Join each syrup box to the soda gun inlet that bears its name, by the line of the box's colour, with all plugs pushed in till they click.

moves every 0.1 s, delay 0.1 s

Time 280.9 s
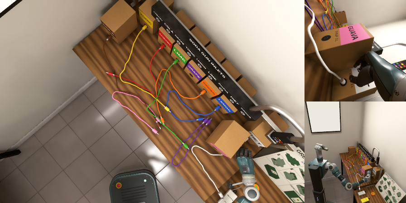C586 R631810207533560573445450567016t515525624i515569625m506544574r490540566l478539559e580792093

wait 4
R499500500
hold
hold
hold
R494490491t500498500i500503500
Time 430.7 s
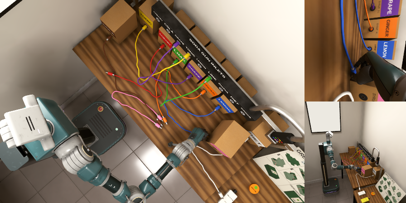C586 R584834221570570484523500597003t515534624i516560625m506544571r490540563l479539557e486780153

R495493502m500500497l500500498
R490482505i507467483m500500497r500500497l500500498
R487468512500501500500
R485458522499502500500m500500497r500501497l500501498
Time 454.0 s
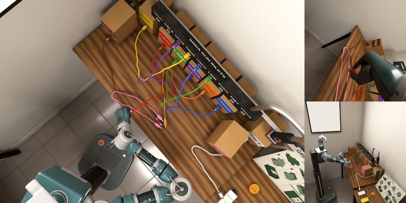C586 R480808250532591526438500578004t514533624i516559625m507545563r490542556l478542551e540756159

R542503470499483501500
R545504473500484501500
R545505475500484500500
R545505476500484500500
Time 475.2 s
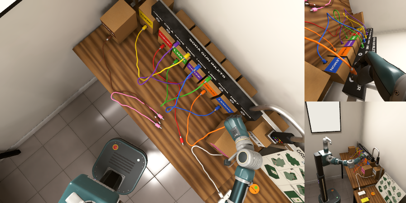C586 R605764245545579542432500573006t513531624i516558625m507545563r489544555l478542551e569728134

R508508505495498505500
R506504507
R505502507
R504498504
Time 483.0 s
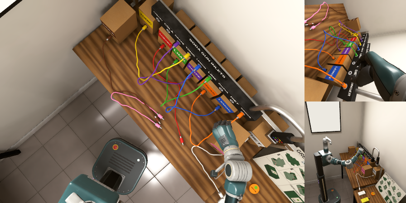C586 R584746236547580538437500578016t515525624i515569626m507543574r491540566l479539559e567725123

R441504509504509494500
R445508523503506495500
R450510532502504496500
R454511537502503497500
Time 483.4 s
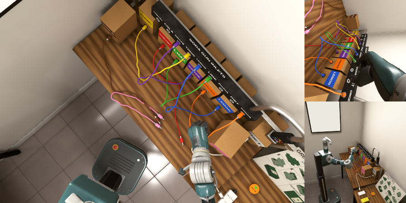C586 R559747240559572536447500585016t515525624i515569626m507543574r491540566l479539559e566719128

R455510539502503498500e495473551
R455510539502502498500e491475555
R456509539502502497500e488479558
R456510539502502497500e485485560
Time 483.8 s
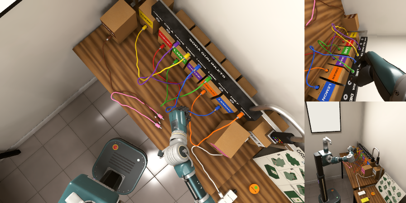C586 R544751254562570536450500586016t515525624i515569626m507543574r491540566l479539559e564710144

R456510540502502497500e481488560
R456510540502502498500e476492560
R456510540502502497500e472495559
R456510539502502497500e469498557
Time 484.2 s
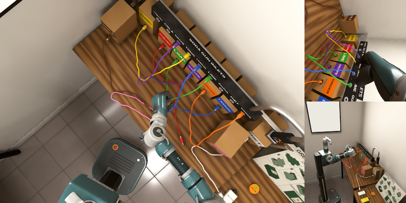C586 R527755270565567535452500588016t515525624i515569626m507543574r491540566l479539559e557705169

R456510539502502497500e466501554
R457510538502502497500e464504550
R460510535502502497500e464507544
R468507527e470507533
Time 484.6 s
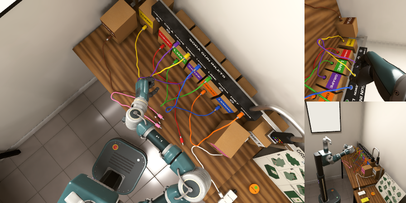C586 R510759287569564534455500589016t515525624i515569626m507543574r491540566l479539559e543704192

R477504519501501499500e479506522
R488502509e488503512
R495501503e496502505
hold
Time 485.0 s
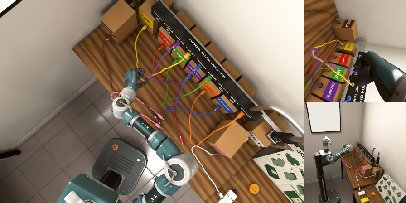C586 R500762296571562534457500590016t515525624i515569626m507543574r491540566l479539559e533706202

hold
hold
hold
B500501501
B502508505
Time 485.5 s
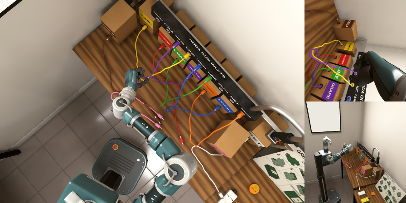C586 R500762296571562534457500590016t515525624i515569626m507543574r491540566l479539559e533706202

B506521514
B510537525
B513550534
B514558538
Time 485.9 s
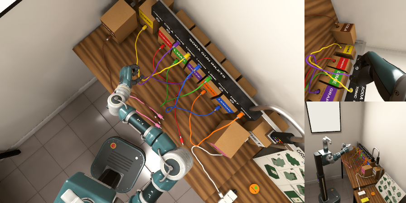C586 R491762302569562537454499589016t515525624i515568626m507543574r491540566l479539559e526706210

B515558538
B513553535
B511542528
B507528519
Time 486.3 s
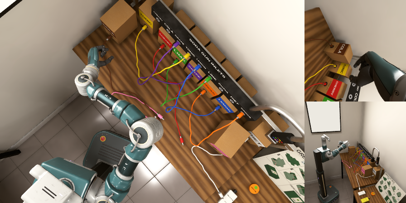C586 R455762323566562543445500583016t515525624i515569626m507543574r491540566l479539559e501706235

hold
hold
hold
hold
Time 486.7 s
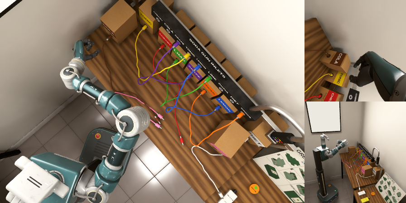C586 R444762328564562546442500581016t515525624i515569626m507543574r491540566l479539559e493706241

hold
hold
hold
hold
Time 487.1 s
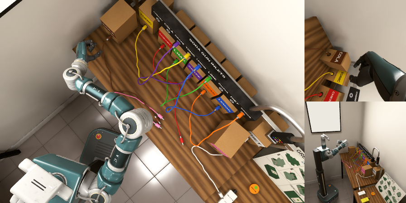C586 R445762328564562546442500581016t515525624i515569626m507543574r491540566l479539559e493706241

hold
hold
hold
Rt500498500i500503500
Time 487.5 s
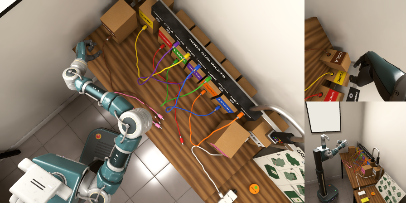C586 R445762328564562546442500581016t515525624i515569626m507543574r491540566l479539559e493706241

Rt500484502i500519499m499503510r499500504l500499502
Rt498463498i500537495m497527535r498509528l501499515
Rt499450487i502549486m496565538r494544547l497519540
Rt500456482i503540484m497579521r495581535l492562539
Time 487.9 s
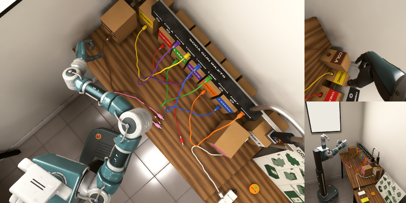C586 R445762328564562546442500581060t514500625i515596624m505555600r489542585l480537569e493706241

Rt500473484i506525486m500557501r499574512l489581511
Rt501488490m502529492l493563487
Rr502519491l498530480
Rt501499498r501510494
